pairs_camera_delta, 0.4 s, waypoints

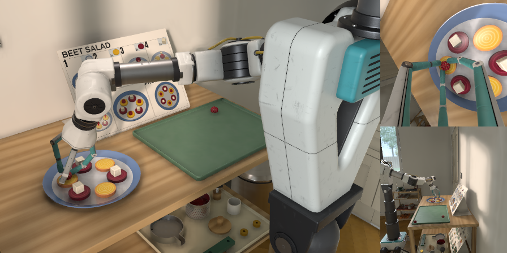R -333 127 1091, -41 68 62, 78 60 -14, 22, tips 0 -14 197, 18 6 198, -17 7 198. Base. Camera 686, 2 -87 -49

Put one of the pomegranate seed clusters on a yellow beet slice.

position x=+0 y=+2 z=+1 rotation rx=+0.0 ry=+0.0 rz=+0.1 grip=+4 thumb thumb_x=+0 thumb_y=-2 thumb_z=+0 index index_x=+2 index_y=+1 index_z=+0 middle middle_x=-2 middle_y=+1 middle_z=+0 | base forward=+0 left=+0 turn_left=+0.0
